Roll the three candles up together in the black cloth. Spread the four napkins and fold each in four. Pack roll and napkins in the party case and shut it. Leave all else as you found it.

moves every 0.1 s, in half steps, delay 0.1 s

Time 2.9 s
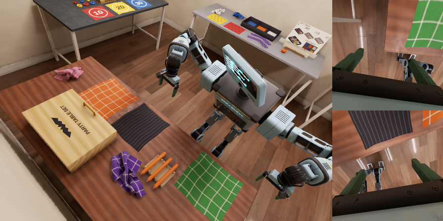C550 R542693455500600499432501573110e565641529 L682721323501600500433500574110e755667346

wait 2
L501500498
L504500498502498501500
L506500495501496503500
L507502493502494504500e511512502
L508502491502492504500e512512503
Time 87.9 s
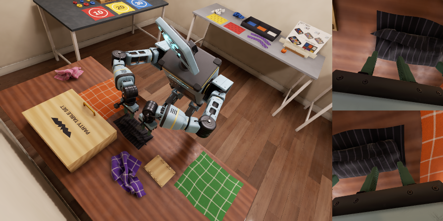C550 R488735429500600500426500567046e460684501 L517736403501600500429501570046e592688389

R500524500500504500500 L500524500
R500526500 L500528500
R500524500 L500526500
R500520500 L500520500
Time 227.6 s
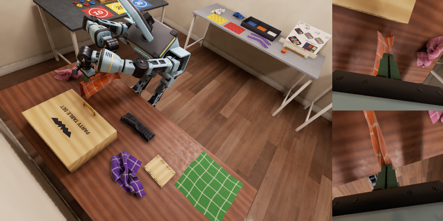C550 R443711507486598512425482563002e403664561 L414713472487599511425483564002e495678480

R501500498e494532491
R501502498e496534488
R506508495e502516489 L505504496
R513516492498500499500e504502493 L511508491
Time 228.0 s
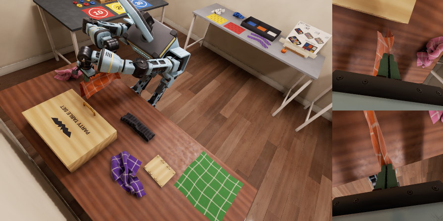C550 R443712507487598512425482564002e402670559 L414713472487599511425483564002e495678479

R520526485e510492492 L520514485
R525534478498500499500e519486486 L525516481
R527534475497500498500 L528514476499500497500e527502470
R531530473 L532510474
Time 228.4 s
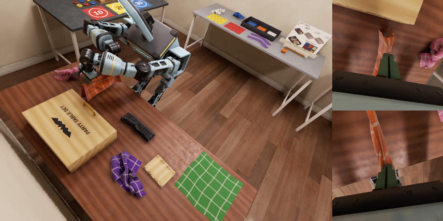C550 R447717504487598512425483564002e405668557 L418716469487599511425483564002e499680474

R532524471497500498500 L534508472498500496500
R536520469495500497500 L536512469498500496500
R537516467496500495500 L537516467496500495500
R537514467496500495500 L539518468495500494500
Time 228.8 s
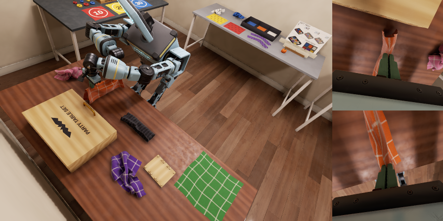C550 R455723497490599509425487564002e411672550 L426719462490599509424486564002e507681467

R536516469495500494500 L537520470495500494500
R537516470495500494500e523508480 L536522469496500495500
R535518470495500494500e522508481 L536524469496500495500
R535522470493500496500e521510483 L535526470496500495500
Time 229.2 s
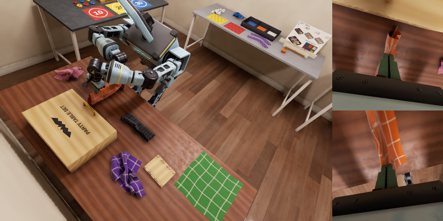C550 R462726491494600506424491565002e415674546 L433722456493600506424491564002e512683463

R531524473495500497500 L531532473496500495500
R531524473496500495500 L531532473496500495500
R530526474496500495500 L530532474496500495500
R527530477e522530481 L527536477496500495500
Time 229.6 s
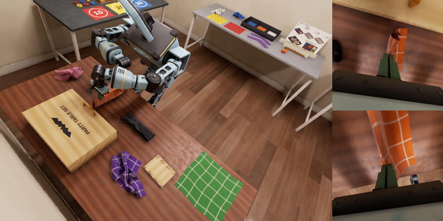C550 R470731484498600502424497565002e422678541 L441730450497600503424496565002e519686458

R526532479497500498500 L525538478
R525534478495500497500 L525538478497500498500
R523536480 L523544480
R522536481 L521542480498500499500
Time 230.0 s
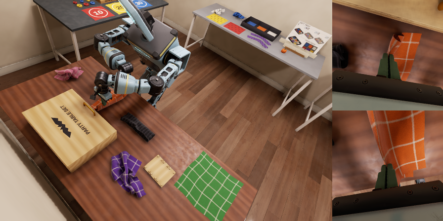C550 R476738479500600500424500565002e426684537 L447738445500600500424500565002e523690456

R518536484 L520542482
R517534485 L517540485
R513526487 L514534490
R508518491 L510522492
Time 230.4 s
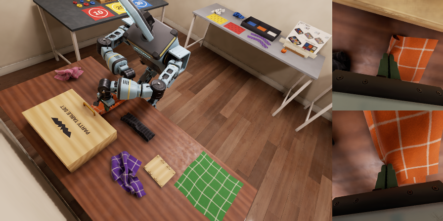C550 R480746476500600500424500565002e431688535 L451747441500600500424500565002e527695454

R504510498 L505512496
L501506498
R500500500
hold
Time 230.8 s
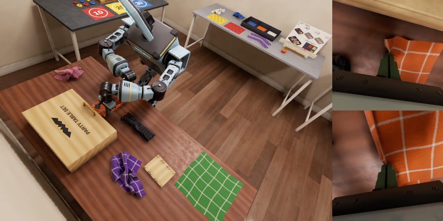C550 R481748475500600500424500565002e432689535 L452749441500600500424500565002e528696454

R500500500500498500534 L500498500500500500534
hold
R500500500
hold
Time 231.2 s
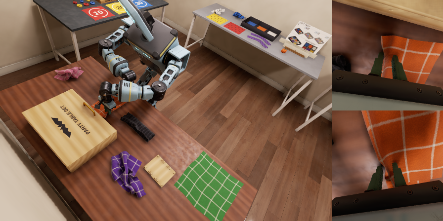C550 R481748475500600500424500565036e432689535 L452749441500600500424500565035e528696454

hold
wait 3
R504498498498500496500 L504498498497500498500
R509494494496502492500 L507494493495500494500
R514490490492502490500 L513490487492500490500
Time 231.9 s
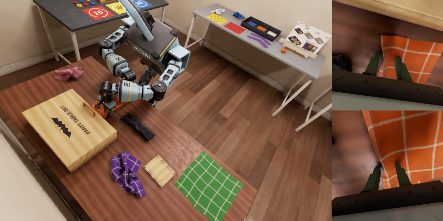C550 R482747474502600499424502565036e431689535 L452749440501600499424502565036e528695454

R517484485489500488500 L518486484489500488500
R517478485487500487500 L519480486487500487500e494476501
R513476487489500488500e484492506 L514474490489500488500e491472503
R507470493492500490500e484486509 L507470493492500490500
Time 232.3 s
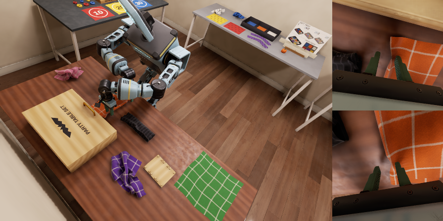C550 R485743471512599490425515564036e428689536 L456744437511599490425515564036e526691454

R501464498495500494500e488482507 L501464498495500494500
R494458505498500499500 L493460507500500500500
R485454512505500503500 L487454513505500503500
R483452515507500507500 L483450515505500506500
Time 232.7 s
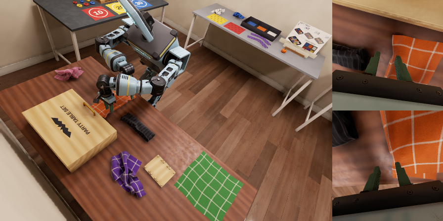C550 R485735472514598488425518564036e427686537 L455737438513599489425517564036e525687455

R482452516507500507500 L482452516505500506500
R487462513505500506500 L487462513505500506500
R489472509 L489474509504500505500
R495486504 L495488504
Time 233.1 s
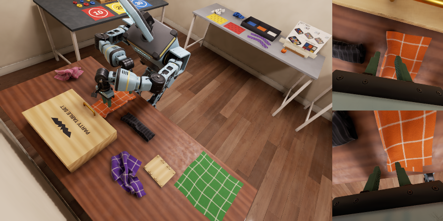C550 R481726475509599493425512565036e426680538 L452728441508599493424511564036e523683456

R497496501502500501500 L499496502
hold
hold
hold
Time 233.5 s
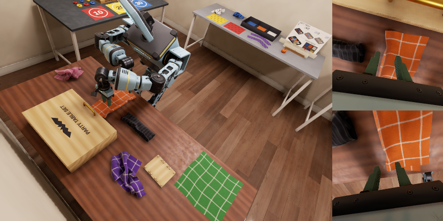C550 R481725475508599493424511565036e426679538 L451727441508599493424511564036e523683456

hold
R502506501500500500510 L501506498502500501510
R504514501502500501500 L503514499
R506526499502500504500 L507526500503500502500
R508534498504500505500e514504493 L507534500504500505500
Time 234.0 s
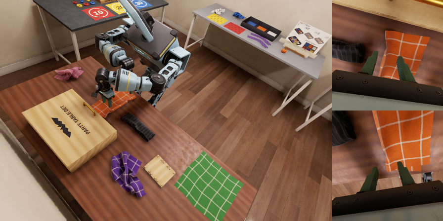C550 R481727475508600494424510565046e427680538 L452729441507600494424510564046e523684456

R510542500504500505500e517512490 L508542498505500506500
R510546500503500507500e514530490 L510546500505500506500
R509546501504498508500e514546490 L507546500504500505500
R506542502505498506500e513548492 L504542501504500505500
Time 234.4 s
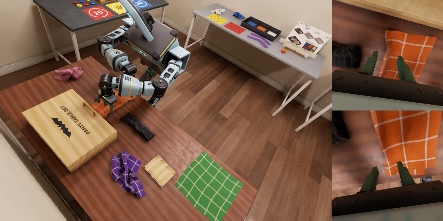C550 R483738475503600497424504565046e431686535 L454739441503600498424504565046e529690453

R504536501e509542494 L502536501505500503500
R502532501502500504500e507528497 L501530498503500502500
R500526500 L501524498
R500522500 L500522500501500503500
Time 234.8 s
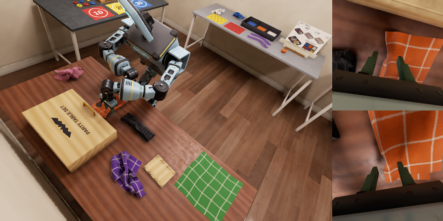C550 R484745476500600500424500565046e433693534 L454746441501600500424501565046e530694452

R498516499 L499520502
R498512499 L500512500
R500510500 L500508500
L500506500
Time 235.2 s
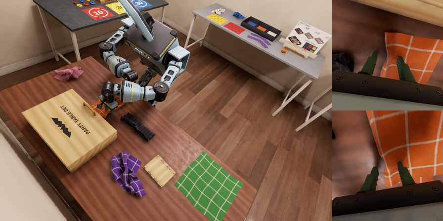C550 R484748475500600500424500565046e433694534 L454749441500600500424500565046e531696452

R502502501
hold
hold
hold
R498500499500500500497 L500500500500500500497
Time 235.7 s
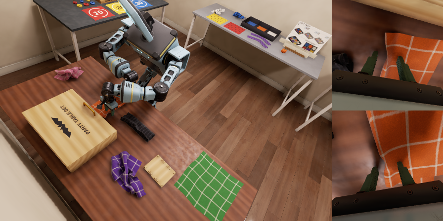C550 R484748475500600500424500564046e433695534 L454749441500600500424500565046e531696452

hold
R500500500500500500497 L500500500500500500497
hold
R500500500500500500497 L500500500500500500497
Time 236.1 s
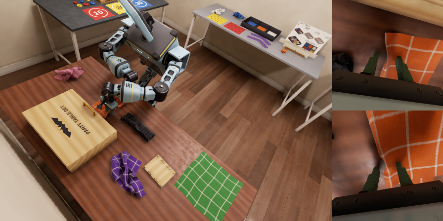C550 R484748475500600500424500565040e433695534 L454749441500600500424500565040e531696452

hold
R500500500500500500497 L500500500500500500497
hold
R500500500500500500497 L500500500500500500497
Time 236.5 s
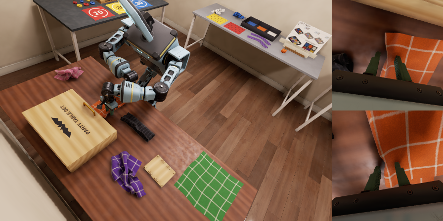C550 R484748475500600500424500565034e433695534 L454749441500600500424500565034e531696452

hold
R500500500500500500497 L500500500500500500497
hold
R500500500500500500497 L500500500500500500497
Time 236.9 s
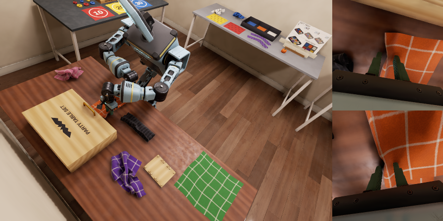C550 R484748475500600500424500565028e433695534 L454749441500600500424500565028e531696452

hold
R500500500500500500497 L500500500500500500497
hold
R500500500500500500497 L500500500500500500497
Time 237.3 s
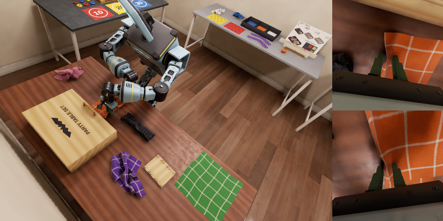C550 R484748475500600500424500565022e433695534 L454749441500600500424500565022e531696452

hold
R500500500500500500497 L500500500500500500497
hold
R500500500500500500497 L500500500500500500497
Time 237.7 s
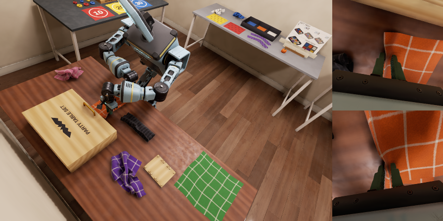C550 R484748475500600500424500565016e433695534 L454749441500600500424500565016e531696452

hold
R500500500500500500497 L500500500500500500497
hold
R500500500500500500497 L500500500500500500497
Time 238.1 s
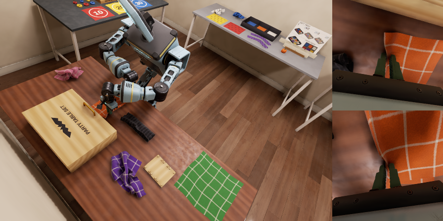C550 R484748475500600500424500565010e433695534 L454749441500600500424500565010e531696452

hold
R500500500500500500497 L500500500500500500497
hold
hold
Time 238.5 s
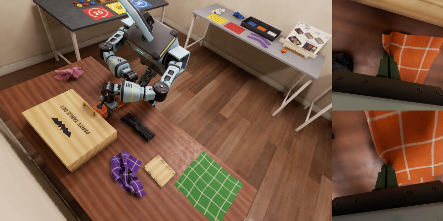C550 R484748475500600500424500565002e433695534 L454749441500600500424500565002e531696452

hold
hold
R500500500500500500506 L500502500501500498506
hold
L500502500500500500500
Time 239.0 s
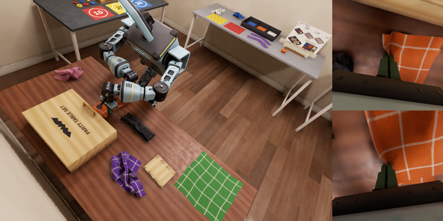C550 R484748475500600499424500565002e433695534 L454749441500600501424500565002e530696452

hold
hold
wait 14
R500500500500500500490 L500502500500500500490
hold
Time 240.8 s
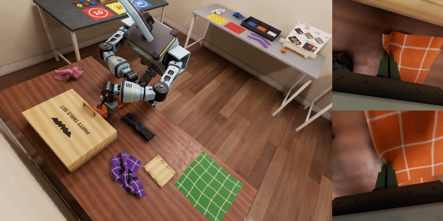C550 R484748475500600499424500565002e433695534 L454749441500600500424500565002e531696452

hold
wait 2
R497494501 L499496502
R495484504 L495486504
R492472509 L490470508e491478503
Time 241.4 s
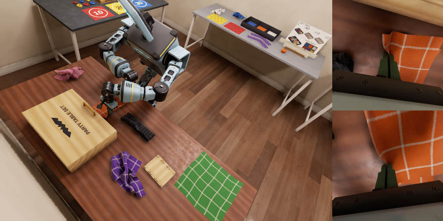C550 R484747476500600499424500565002e433694534 L454749441500600500424500565002e531696452

R487460513 L485458512
R483448515503500499500 L483448515
R479444517 L480444518
R475442522503502502500 L475440522501500503500
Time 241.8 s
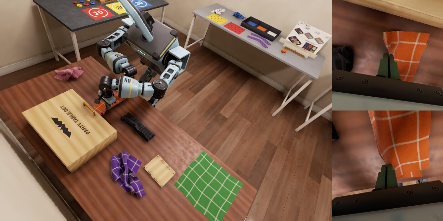C550 R480738478500600500424500565002e429690535 L451739444500600500424500565002e528691453

R472442524 L472440524502500504500
R470444526503500502500e478462514 L470444526505500503500
R468446526504500505500e480460515 L468446526505500503500
R468446526505500506500 L466446528504500505500
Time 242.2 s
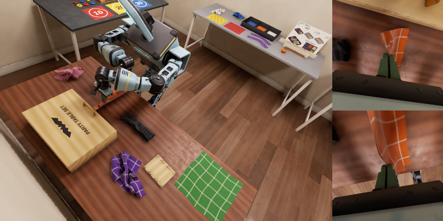C550 R474725484498600502424497565002e424684539 L445726449498600503424496565002e522685456

R466448528507500504500 L468448529504500505500
R465452530505500503500e480430530 L465450530504500505500
R461458532505500506500e478426536 L463460533505500506500
R458464537507500507500e479444534 L457466538504500508500
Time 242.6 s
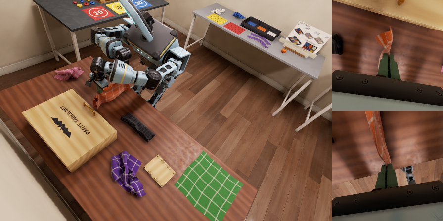C550 R466714490494600505424492565002e419673543 L437716455494600506424492564002e516680461

R453476541507500507500e474460535 L451476540506500509500
R449482543509500508500e474466535 L449482543508500510500
R447488546510500510500 L448486545509500511500
R447492546509500511500e482494516 L447490546509500511500e468494529
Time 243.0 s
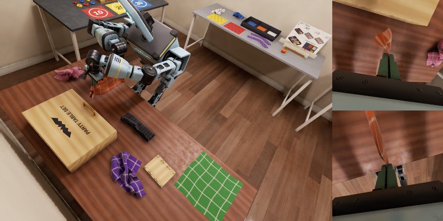C550 R455709500487598512425482563002e412663553 L425710465486598512425482564002e507678468

R447494546511500512500e475476536 L445496545511500512500e468496529
R446496548513500513500e481464538 L444498547512500515500
R446498548513500516500e482474534 L444500547513500516500
R445504549513500516500e481490528 L446504548513500516500
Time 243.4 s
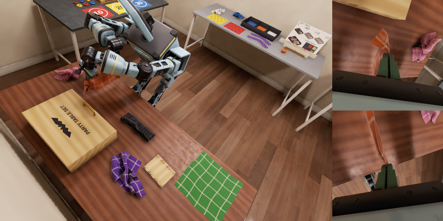C550 R444708509478596519427471562002e409658558 L415709474478596519427471562002e502677473

R445502545514500515500 L445502545513500516500
R452502542513502513500 L451502540512500515500
R459502535511500512500e493484522 L460502534511500512500
R470502526508500510500e499478519 L472502524508500510500
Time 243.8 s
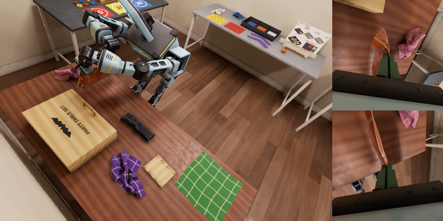C550 R433709518468591528431458559002e404657564 L404710484468591527431457559002e496680478

R483500515505500506500e504480512 L482500516505500506500
R493500507 L491500506
L496500502
hold
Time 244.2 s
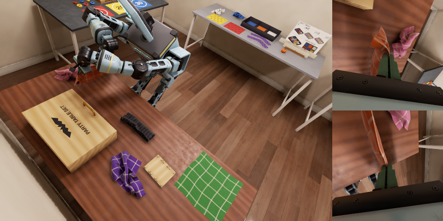C550 R430709521464588531433453557002e404653567 L400710487464588531433453557002e494681480

hold
hold
hold
hold
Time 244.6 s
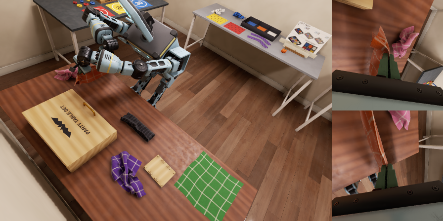C550 R430709521464588531433453557002e404653567 L400710487464588531433453557002e494681480

hold
hold
hold
hold
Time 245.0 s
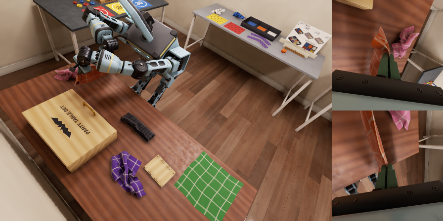C550 R430709521464588531433453557002e404653567 L400710487464588531433453557002e494681480

hold
hold
hold
hold
hold
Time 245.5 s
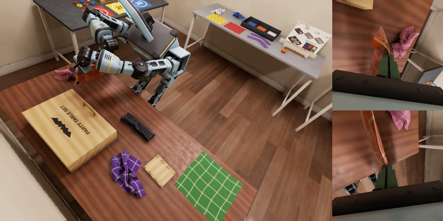C550 R430709521464588531433453557002e404653567 L400710487464588531433453557002e494681480

R502508497 L505508496
R507516493 L510518492
R513528487 L513530487
R517536485 L518536484
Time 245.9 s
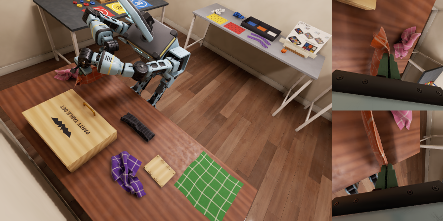C550 R431711520464588531433453557002e405654566 L402713486464588530433453557002e495683478

R521538483 L522538481
R523536480 L523536480499500502500
R525536478 L525536478
R526534476 L526534476
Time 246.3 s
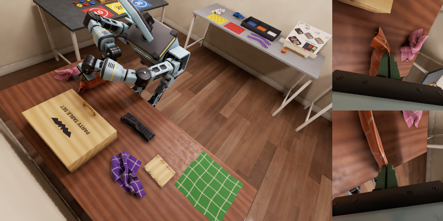C550 R436720516464588531433453557002e407658560 L406721482464588530433453557002e500689472

R528530476 L528532476
R526528476497500501500e525510471 L528526476e530514474
R522522481 L523522480e521508480
R516514487 L516514487
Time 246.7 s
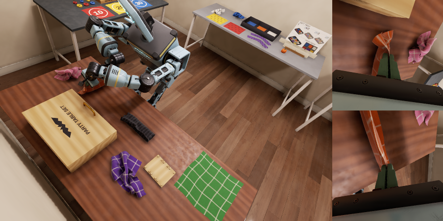C550 R441726511464588530433453557002e412662554 L412727476464588530433453557002e507694466

R507508493 L508508496
R501502498
hold
hold
hold
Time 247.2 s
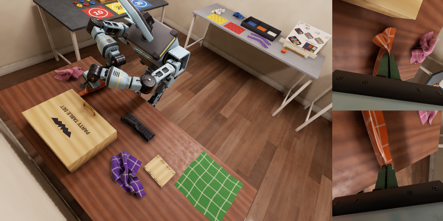C550 R443727510465589530433454557002e413663552 L414729475464588530433453557002e509695464

R500500500502500501500
B500502500
B500507500
L501500498 B500514500
B500521500
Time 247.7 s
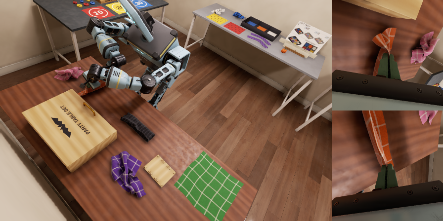C550 R444727510464588530433453557002e415663551 L414729475464588530433453557002e510695463

B500526500
B501530500
B501533500
B500534500
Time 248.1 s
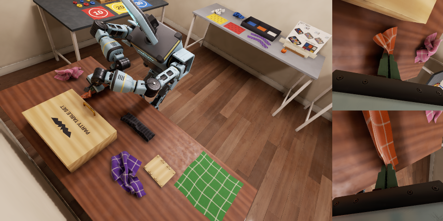C550 R452727503464588530433453557002e423663544 L423729468464588530433453557002e518695456

B500532500
B500529499
B500524499
B500518500
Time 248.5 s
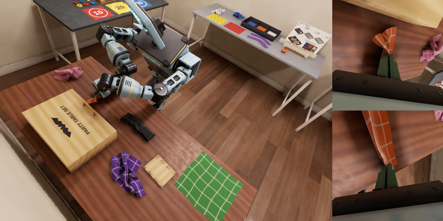C550 R463727493464588531433453557002e433663535 L433729458464588530433453557002e529695447

B500512500
hold
hold
hold
